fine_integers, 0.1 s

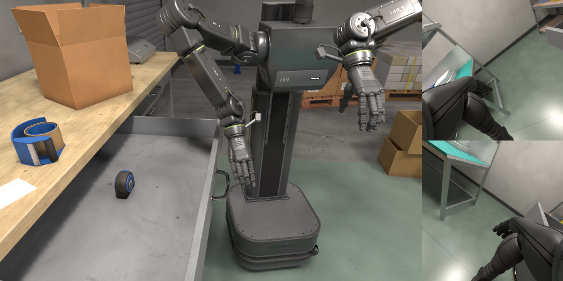R 441 -259 811, 5 22 -97, 100 -8 3, 81, tips 13 -10 103, 18 89 104, 3 90 105, -11 90 102, -24 88 86. L 532 -44 1024, 0 0 -100, -100 0 0, 81, tips 13 10 103, 18 -89 104, 3 -90 105, -11 -90 102, -24 -88 86. Camera 1094 -442 1304, -86 10 -49, 11 99 0
44067,-25868,81053,-22007,-20367,-2807,8060,1254,-1039,10328,1775,8904,10425,331,8965,10527,-1055,8994,10217,-2367,8786,8575,53158,-4367,102354,-22213,22207,38,8060,1263,1034,10330,1774,-8906,10424,333,-8957,10524,-1054,-9009,10211,-2364,-8790,8572

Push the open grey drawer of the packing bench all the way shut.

44476,-25573,77456,-22238,-19789,-2477,8060,1252,-1034,10330,1776,8898,10428,330,8961,10529,-1056,8989,10218,-2367,8783,8577,53110,-4382,102379,-22214,22214,25,8060,1263,1034,10330,1774,-8907,10424,333,-8957,10524,-1054,-9009,10211,-2364,-8790,8572
